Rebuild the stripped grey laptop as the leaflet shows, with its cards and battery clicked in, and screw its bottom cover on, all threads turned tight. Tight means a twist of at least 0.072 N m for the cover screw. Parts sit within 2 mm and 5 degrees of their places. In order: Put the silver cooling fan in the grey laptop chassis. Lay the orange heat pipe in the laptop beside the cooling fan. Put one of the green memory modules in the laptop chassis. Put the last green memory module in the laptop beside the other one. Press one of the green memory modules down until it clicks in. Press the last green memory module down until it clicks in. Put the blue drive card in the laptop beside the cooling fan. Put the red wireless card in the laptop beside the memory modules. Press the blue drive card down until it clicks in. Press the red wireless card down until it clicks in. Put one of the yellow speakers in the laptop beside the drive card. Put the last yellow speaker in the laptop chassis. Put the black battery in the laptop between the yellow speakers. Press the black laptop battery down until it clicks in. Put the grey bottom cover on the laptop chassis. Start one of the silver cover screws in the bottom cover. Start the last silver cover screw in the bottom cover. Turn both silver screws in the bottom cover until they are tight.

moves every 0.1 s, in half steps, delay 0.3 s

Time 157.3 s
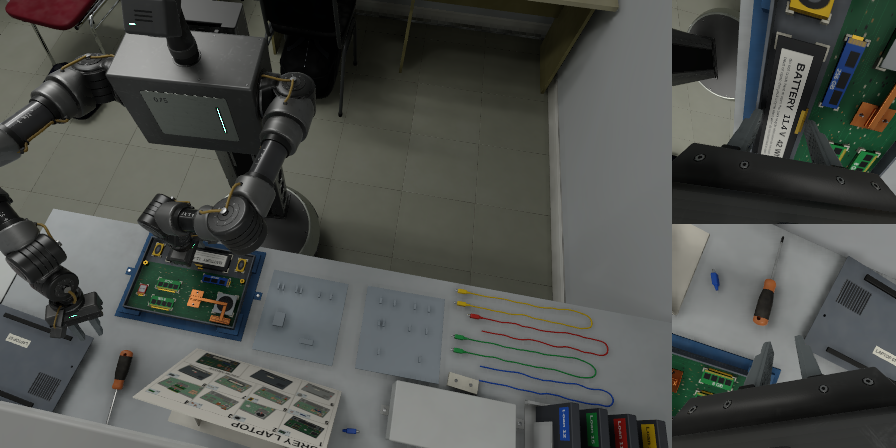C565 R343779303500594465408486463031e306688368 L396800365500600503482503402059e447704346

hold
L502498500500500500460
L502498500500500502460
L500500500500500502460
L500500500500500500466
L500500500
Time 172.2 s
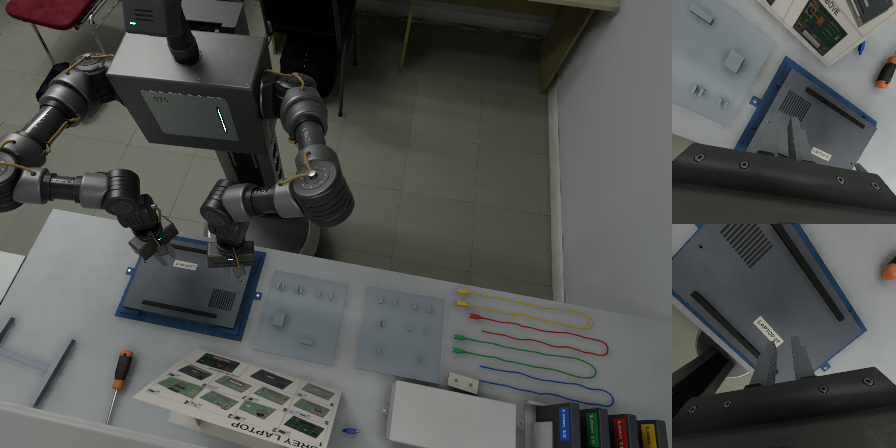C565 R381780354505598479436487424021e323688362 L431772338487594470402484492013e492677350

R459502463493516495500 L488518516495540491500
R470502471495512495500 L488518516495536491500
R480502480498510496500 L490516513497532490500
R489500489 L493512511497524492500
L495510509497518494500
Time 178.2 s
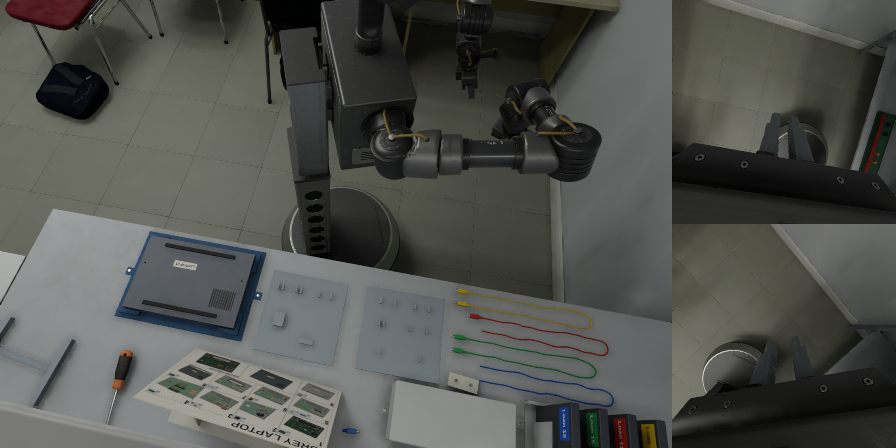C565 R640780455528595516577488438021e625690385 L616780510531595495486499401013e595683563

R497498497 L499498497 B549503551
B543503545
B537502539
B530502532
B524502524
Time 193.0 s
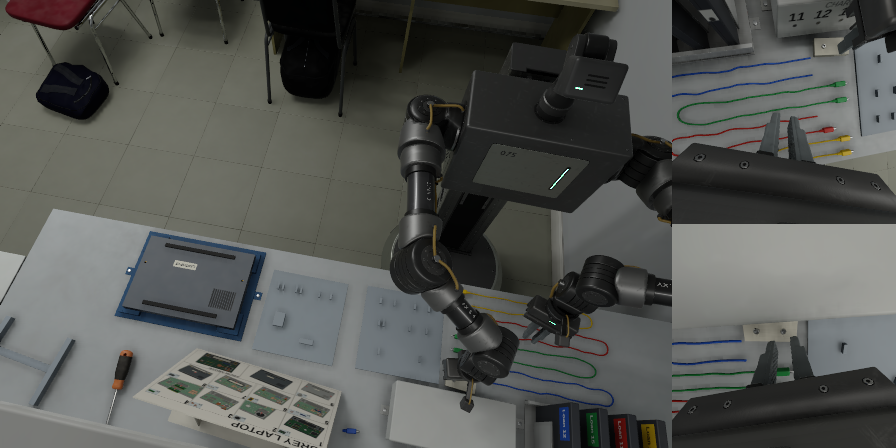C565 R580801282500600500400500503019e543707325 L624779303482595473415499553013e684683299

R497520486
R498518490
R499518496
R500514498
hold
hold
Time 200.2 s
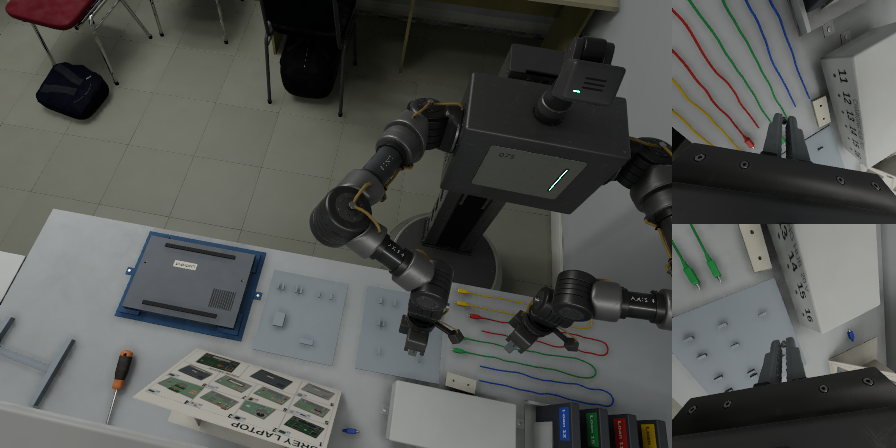C565 R549780295499594467473468409008e501687343 L613782297485596476428473437007e677694297

L517492484498494502500
L510496492
hold
hold
hold
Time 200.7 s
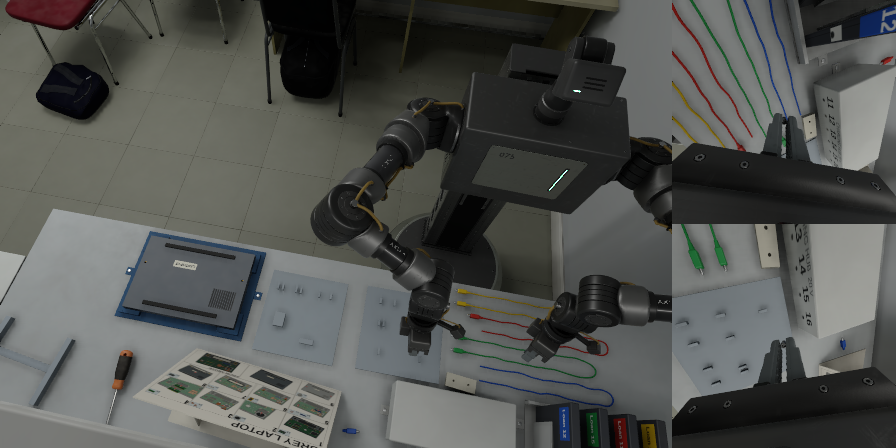C565 R549779294498594467486467407008e502686343 L621779292483595473437469429007e687693297

R500500502500498500500
B496500493
B489500481
L497498503 B481501466
R498496507 B474501454
R496498507 B467502444
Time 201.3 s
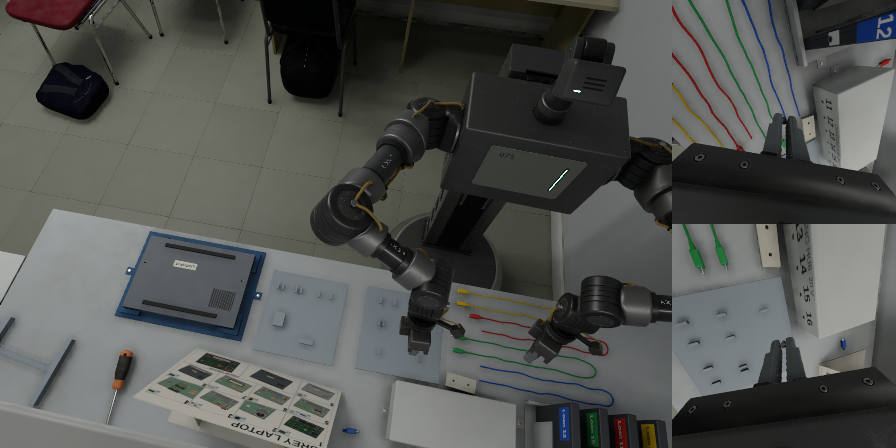C565 R548779295498594467486467407008e501686344 L621779291483595473436468430007e687692297

R497498505 B462502436
R500498504500502500500 L501498502 B459503429
B458503427
B456503426
B458503429
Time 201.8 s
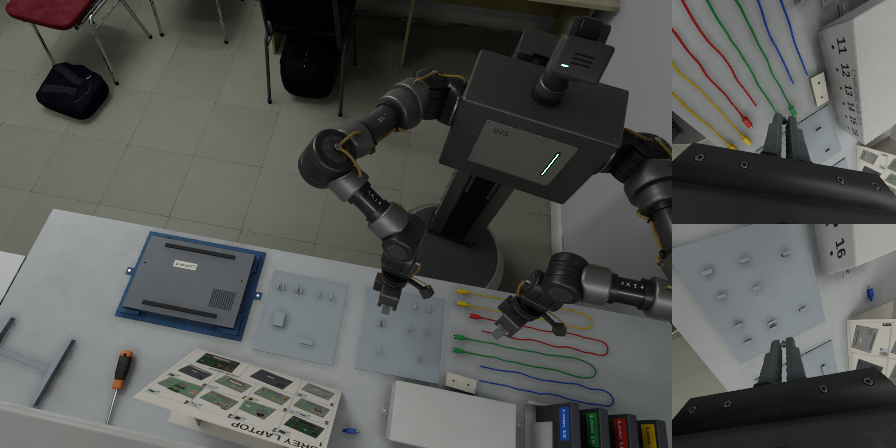C565 R531779325493594468469467411008e494686382 L601779308479595476424469443007e668692302

B460503432
B464502439
B469502449
R502500496 B476501459
R500502494 L501502496 B483501472
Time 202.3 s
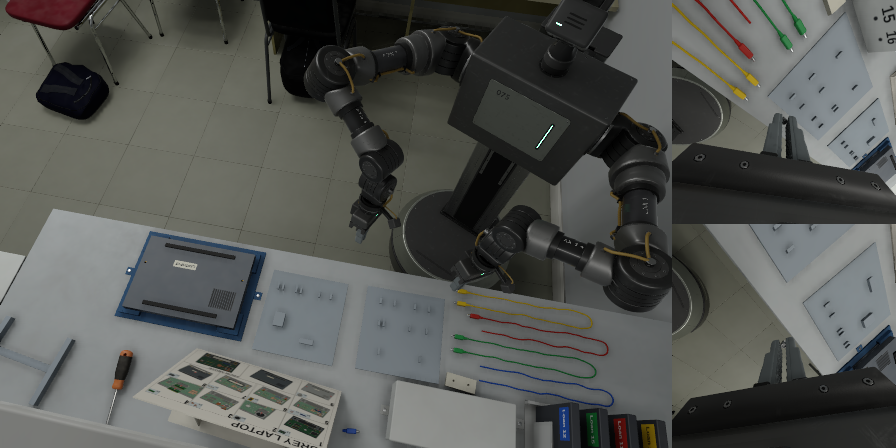C565 R516779376484594471445467423008e496686440 L578779340473595483412468466007e641692315

B491501485
R501502493 L503502494 B498500493
B503500492
L500502497 B505500484
B507500474
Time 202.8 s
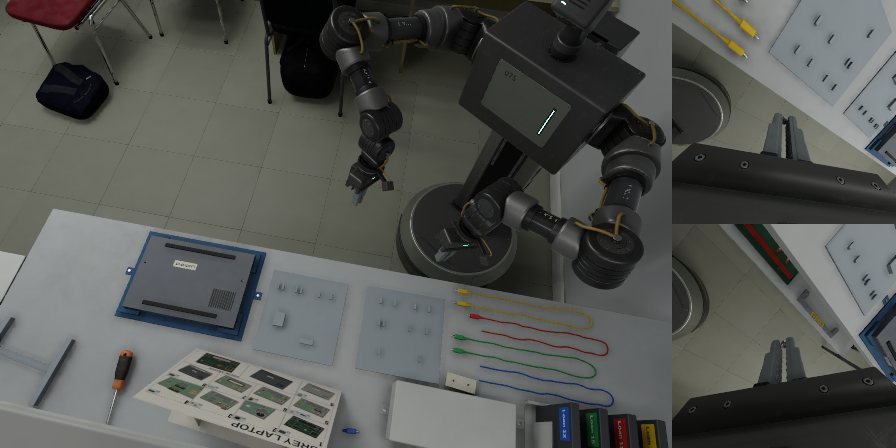C565 R514779402480594473435467432008e503686468 L572779358471595486408468478007e630692325

R496500504 L496500504 B510500465
B513500457
B515500450
R499502502 L497500500 B516500444
B518499439
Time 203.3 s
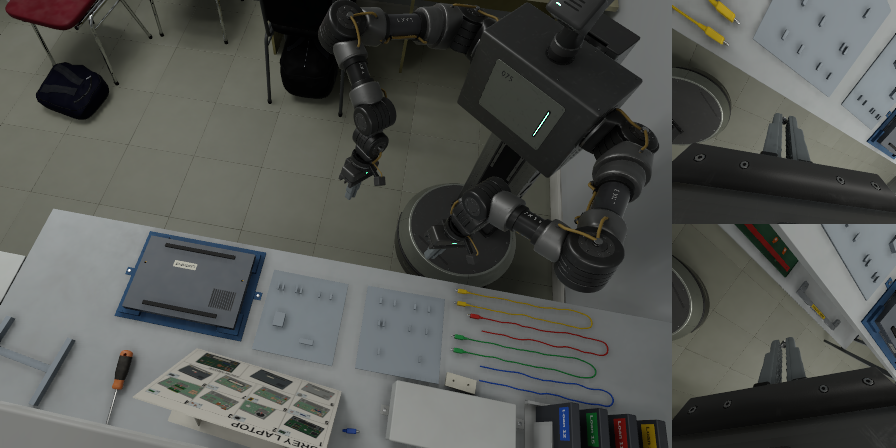C565 R508779408478594475431467436008e501686475 L562779360470595489407468484007e618692324

B520499433
B521499428
B522499423
B523498420
B524498417
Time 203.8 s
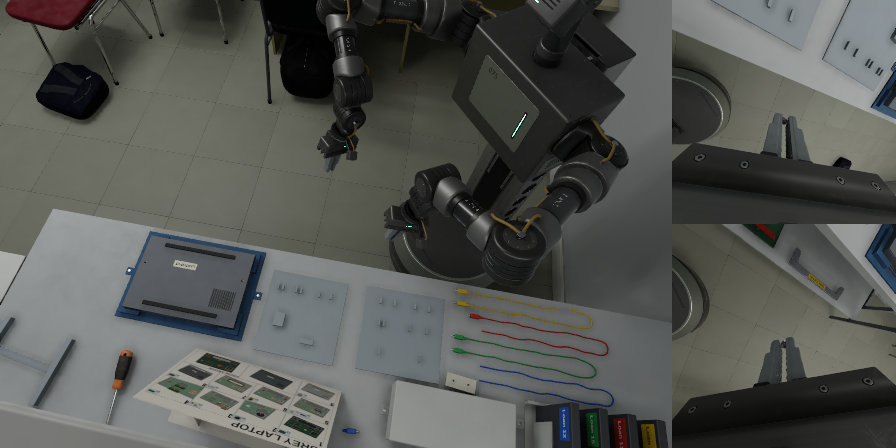C565 R491779433473594480419467452008e499686500 L534779375468595495405468505007e581692328

B524498417
B525498417
B525498416
B524498417
L500500502 B523498420
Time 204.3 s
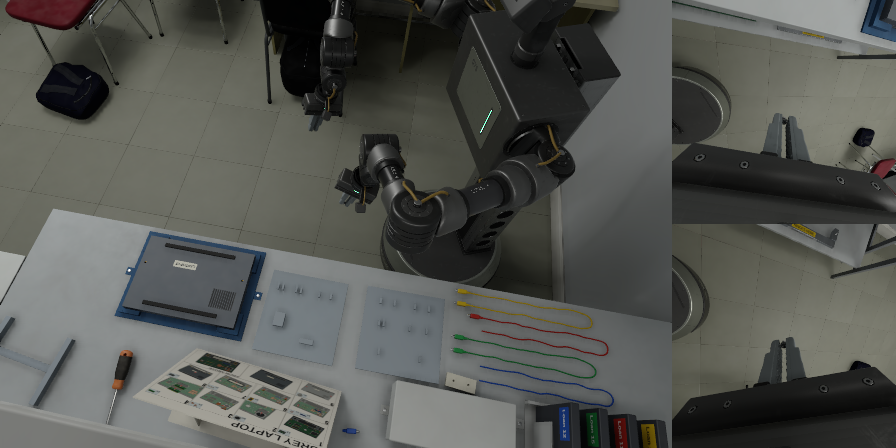C565 R479779473469594489408467478008e506686535 L502779405468595505411468532007e533692346

R502498502 B523498425
B522498428
L502500498 B520498433
B518498440
B516499447
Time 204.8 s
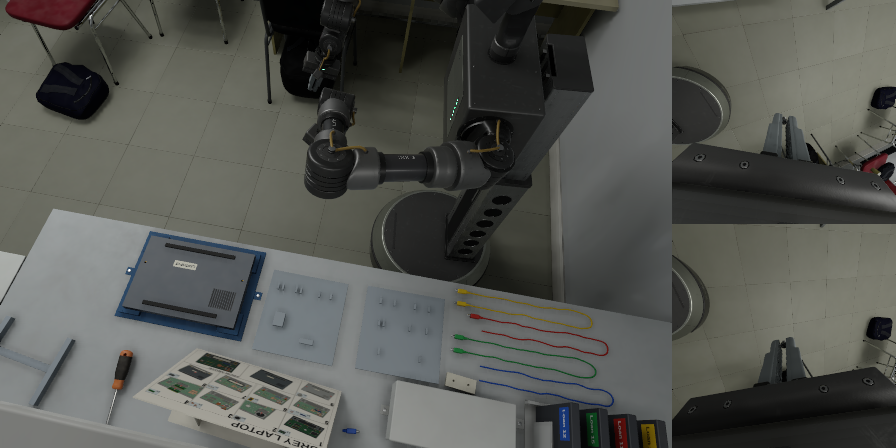C565 R478779515467594499406467507008e523686566 L480779443471595514424468557007e492692378

R501498498 B514499454
B512499460
B510499467
R499500498 L499500498 B508499475
B505499484
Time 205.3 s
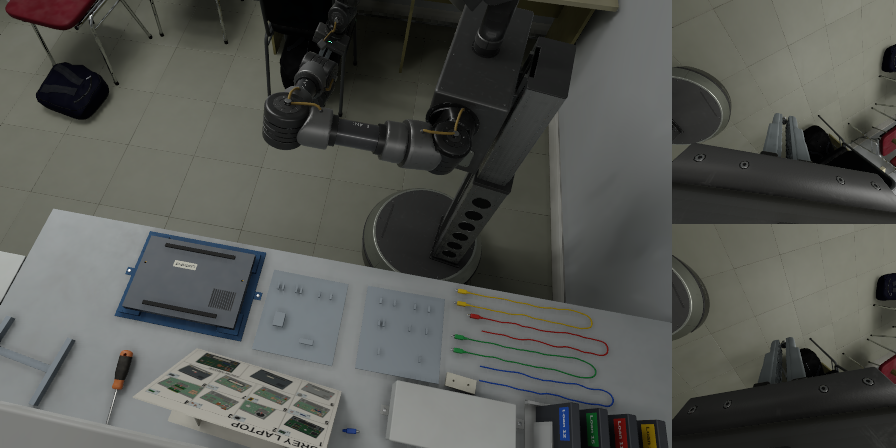C565 R486779546467594506410467528008e540686585 L472779475475595520439469573007e469692408

R498500496500498500500 L500498496 B502499493
B502499501
B504499508
B508499517
B513500526
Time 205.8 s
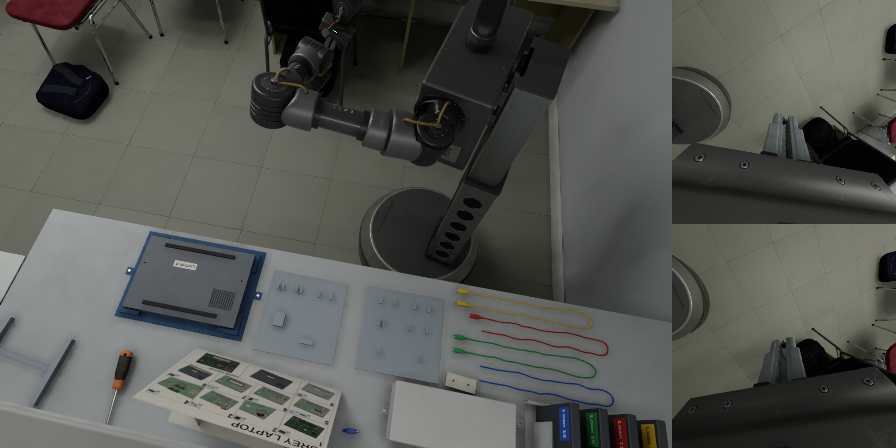C565 R490779556468594509412467535008e548686591 L470779487477595522445469578007e462692420

R496502500 L497502499 B518500535
R497500497 L497502497 B521500543
B525501550
R499498496 B528501557
L499500498500498500500 B532501563
